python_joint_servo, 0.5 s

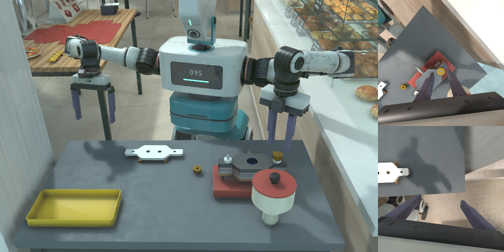R joints 146 80 -121 127 -73 98 -138, 343 -340 94, 14 1 -99, 8 -100 0, 128. L joints 131 57 -108 92 -68 107 13, 437 346 167, 0 0 -100, 37 93 0, 42. Torso joints 192. Base. Camera 1384 386 788, -81 -27 -52, -31 95 -3
right.servo_j([2.546, 1.394, -2.106, 2.218, -1.279, 1.715, -2.410])
right.gripper.move(0.128)
left.servo_j([2.287, 1.001, -1.878, 1.606, -1.181, 1.863, 0.226])
left.gripper.move(0.042)
torso.move(0.192)
base.move(0.000, 0.000, 0.000)

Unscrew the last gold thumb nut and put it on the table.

right.servo_j([2.545, 1.395, -2.107, 2.219, -1.281, 1.714, -2.410])
left.servo_j([2.262, 1.034, -1.923, 1.672, -1.205, 1.789, 0.238])
